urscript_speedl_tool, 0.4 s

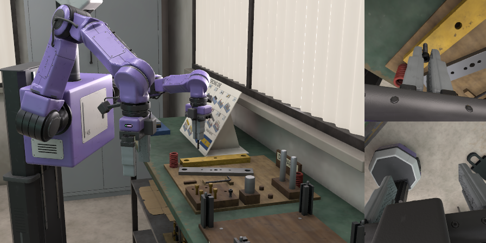R -110 382 1079, 0 100 0, -25 0 -97, 94. L 60 506 1746, 0 100 -1, 75 -1 -67, 12. Base. Camera 1404, 0 25 97, 100 0 0

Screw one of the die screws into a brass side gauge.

speedl(in_tool([0.000, 0.000, 0.000, 0.00, 0.00, 0.00]), a=5) # right
rq_move(0) # right
speedl(in_tool([0.171, -0.204, -0.003, 0.01, 0.00, -1.39]), a=5) # left
rq_move(254) # left
set_base([0.000, 0.000, 0.000])
